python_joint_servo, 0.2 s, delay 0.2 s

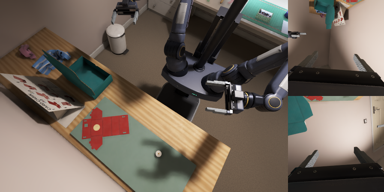R joints 9 -31 -61 100 52 88 86, 207 -481 466, 94 35 -7, -33 93 16, 110. L joints -12 -5 -9 114 73 60 73, 401 61 481, 34 -94 -7, 94 34 -1, 110. Torso joints 523. Base. Camera 754 -64 1025, -36 -18 -91, -49 87 3
right.servo_j([0.149, -0.550, -1.070, 1.749, 0.902, 1.530, 1.499])
right.gripper.move(0.110)
left.servo_j([-0.202, -0.087, -0.148, 1.996, 1.281, 1.052, 1.280])
left.gripper.move(0.110)
torso.move(0.523)
base.move(0.000, 0.000, 0.000)

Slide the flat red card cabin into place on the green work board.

base.move(0.005, -0.009, -0.006)
